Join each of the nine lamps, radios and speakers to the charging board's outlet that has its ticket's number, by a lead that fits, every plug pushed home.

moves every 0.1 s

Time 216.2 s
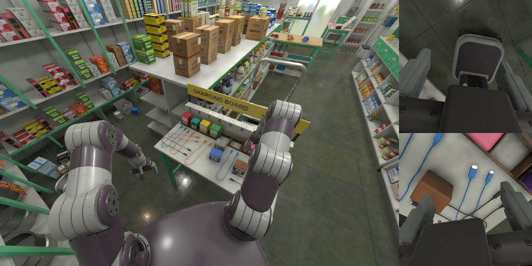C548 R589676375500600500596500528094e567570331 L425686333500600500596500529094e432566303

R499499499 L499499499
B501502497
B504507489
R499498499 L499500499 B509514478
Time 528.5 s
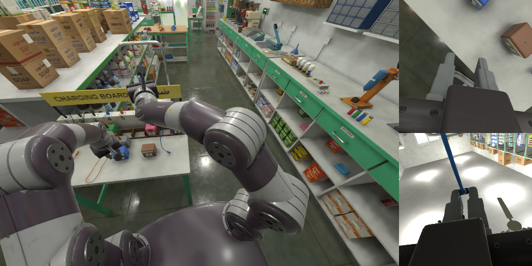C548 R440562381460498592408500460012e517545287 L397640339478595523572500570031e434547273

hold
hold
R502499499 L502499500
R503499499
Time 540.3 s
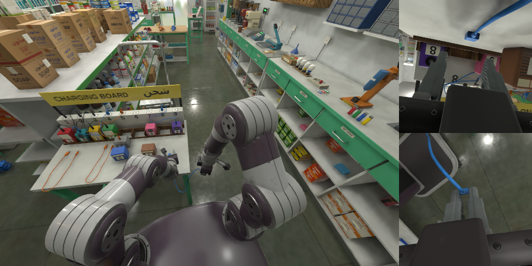C548 R506666329486599502517500599012e526546300 L451684370475550583404500471050e459592294

hold
L500499499
L500499499500500500479
L499501500500502500500
L498504501500503500500
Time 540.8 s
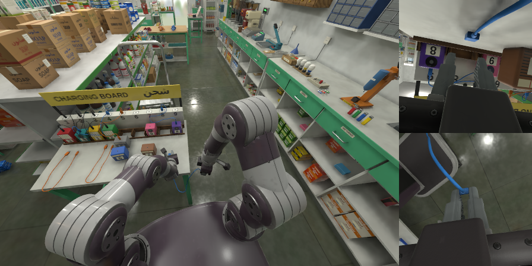C548 R506666329486599502517500599012e526546300 L451684370475550583404500471029e458592294

L497508502501504500500
L497511503501505500500
L498512501
L499510500
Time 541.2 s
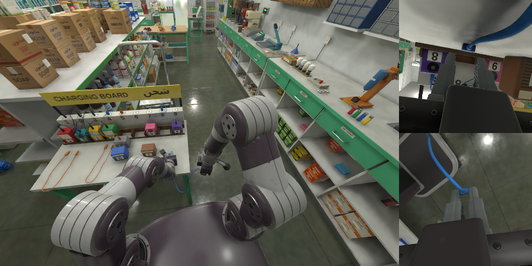C548 R506666329486599503517500599012e526546300 L449689372480550584403500477029e456597296

L500507499500501500500
L500504499
L500502499
L500502499
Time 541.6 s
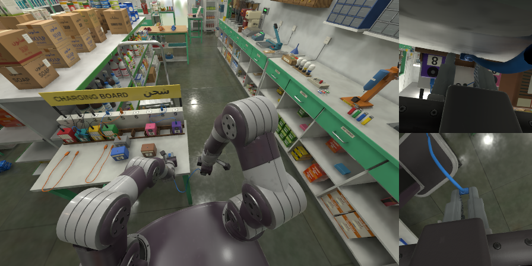C548 R506666329486599503517500599012e526546300 L449692372481550584402500478029e456599296

hold
hold
hold
L500500499500500500471
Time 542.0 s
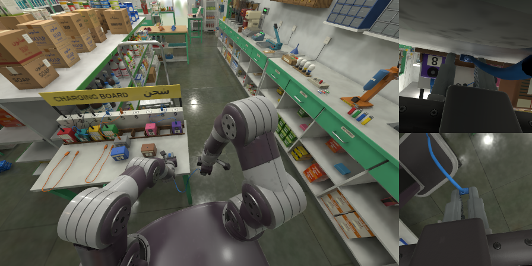C548 R506666329486599502517500599012e526546300 L449692372481550585402500478027e456599297

hold
hold
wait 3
L501495496
L502489492
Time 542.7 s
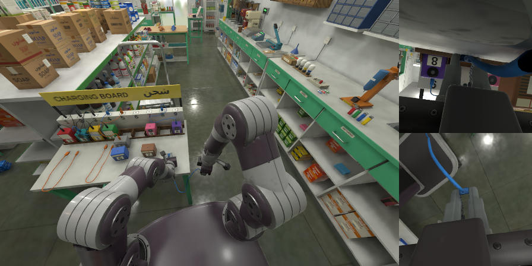C548 R506666329486599502517500599012e526546300 L449692371481550585402500478016e456599296

L499481487501497499500
L494476483501492497500
L482473483503483492500
L469472485505473486500
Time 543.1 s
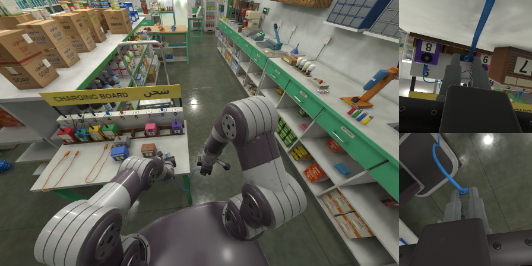C548 R506666329486599502517500599012e526546300 L446682365474549583406507466016e457590291

R499499500 L457473488508462481500
R499498503500502500500 L451473490510455476500
R497493510501508501500 L452473491511452473500
R493488518502515502500 L458473492512452472500
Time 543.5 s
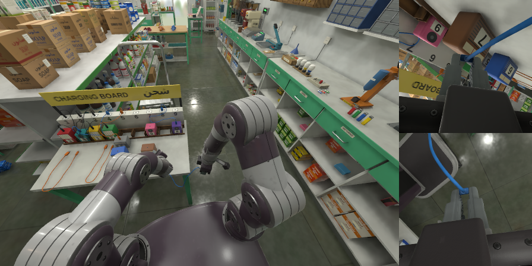C548 R506665331486599503522500598012e526546300 L428671361446553565449540424016e454580289

R490482528503522503500 L466473493514452471500
R488478537504528504500 L475473494515454471500
R487475542505532504500 L484473495516454470500
R486474543505534504500 L491473495517455469500
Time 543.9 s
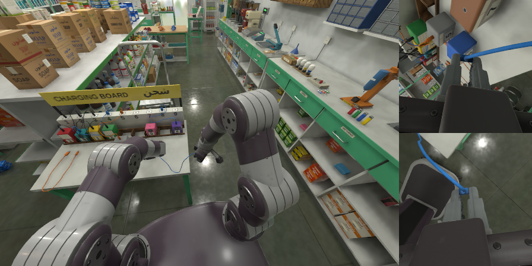C548 R502657344484598513553498585012e525543301 L417661358436566540517562424016e450570290

R486473543505534504500 L499473496518457469500
R486473544506534505500 L505472497519457468500
R487474542506533505500 L511473497519457467500
R488475539505531504500 L516473498520458467500
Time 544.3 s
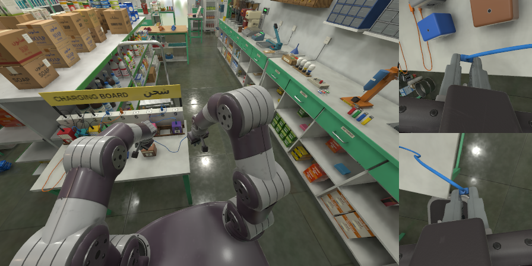C548 R496646363488596527587497549012e523542303 L418650357451584523580554474016e446560286

R491479532504526503500 L518474498519461468500
R494485523503519503500 L517477497518466470500
R497491513503511502500 L514482498514474476500
R499496504502505501500 L511487498509482484500
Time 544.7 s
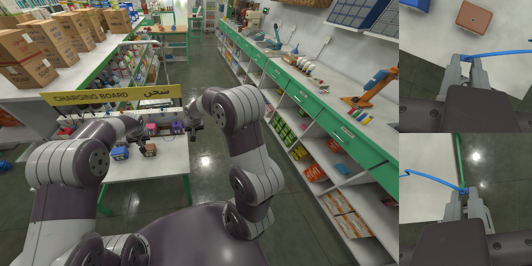C548 R492639376494594534599500517012e521544305 L425640356478593529594513533016e444554278

L506493499505490491500
hold
hold
hold
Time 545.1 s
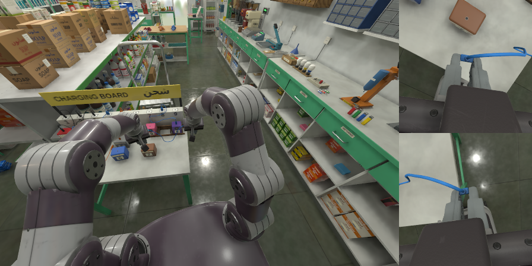C548 R492638376495593535599500514012e520544305 L427638356484594532590500545016e444553276

R500499499
B502503498
B510510493
B520520485
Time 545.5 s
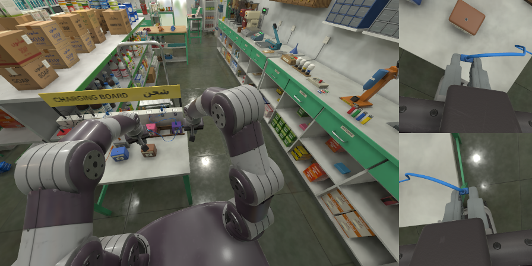C548 R491638377494593535599501514012e519544307 L426637357484593532590500545016e442553278

R496501502499500499500 B529530479
L495502502 B536537474
B541541470
B542542469
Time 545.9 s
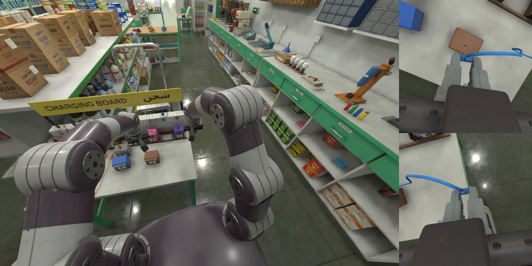C548 R492638377495594535599500514012e520544306 L427638357484594532590500544016e444553277

B540540471
B534534475
B527527480
B516517488
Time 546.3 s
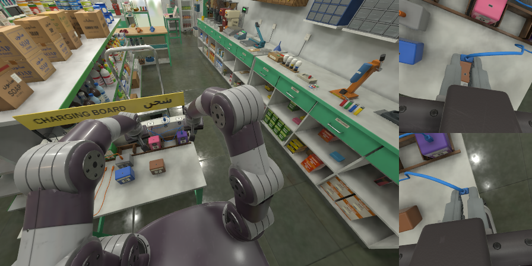C548 R493638376495594534599500514012e521544306 L427638356485594532590500544016e444552277

B507507495
hold
hold
hold
